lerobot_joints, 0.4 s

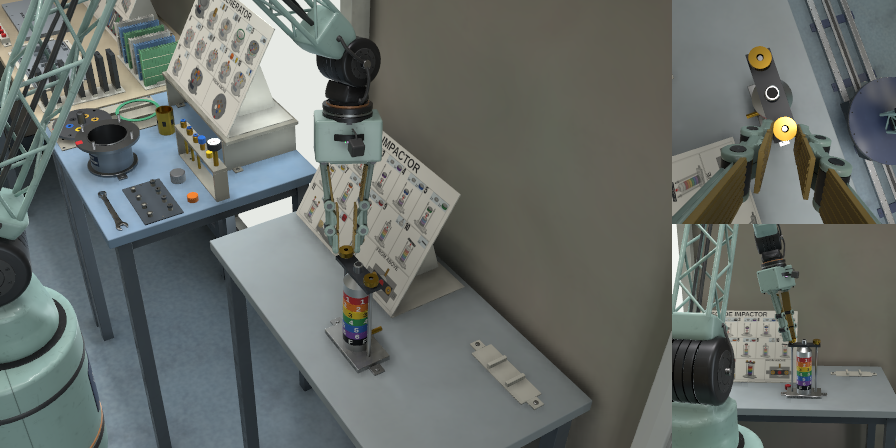R joints 8 26 115 -19 47 -58, 632 -170 1086, -14 -22 -97, -89 45 2, 26. Torso joints 152. Camera 6 -1200 2047, 40 68 -61, 86 -51 0
{"j1.pos": 8.4, "j2.pos": 25.6, "j3.pos": 114.9, "j4.pos": -18.9, "j5.pos": 47.3, "j6.pos": -57.8, "grip.pos": 15, "t1.pos": 151.8}

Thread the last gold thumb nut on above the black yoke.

{"j1.pos": 11.1, "j2.pos": 28.4, "j3.pos": 109.6, "j4.pos": -11.6, "j5.pos": 54.3, "j6.pos": -30.4, "grip.pos": 9, "t1.pos": 151.8}
